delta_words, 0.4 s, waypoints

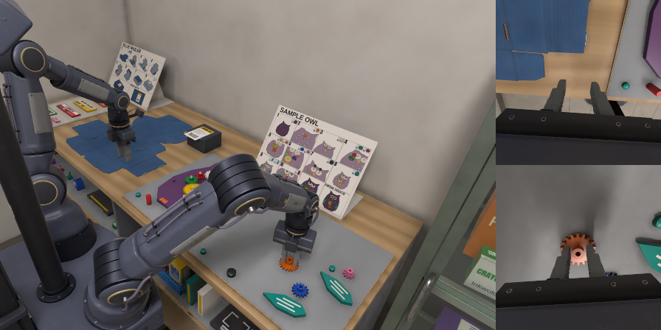R 176 768 677, 0 100 0, 93 0 -37, 24. L -415 687 1070, 0 100 0, 74 0 -67, 38. Base. Camera 799, 4 55 84, 100 -7 0

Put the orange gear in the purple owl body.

R up 2 tipaway 0 close 24 L right 0 tipaway 0 B500500500
